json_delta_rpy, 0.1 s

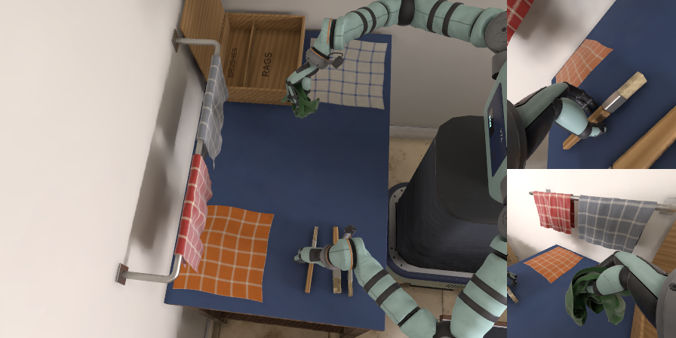R 574 -84 249, -11 63 -77, 99 17 0, 0, tips 13 31 106, 19 42 106, 3 39 105. L 511 282 16, 0 0 -100, -100 0 0, 32, tips 13 -17 105, 18 -62 106, 3 -62 105. Base. Camera 519 560 1364, 13 -37 -92, -99 -12 -9

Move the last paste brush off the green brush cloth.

{"left": {"position": {"x": 0.0, "y": -0.3, "z": 2.7}}}
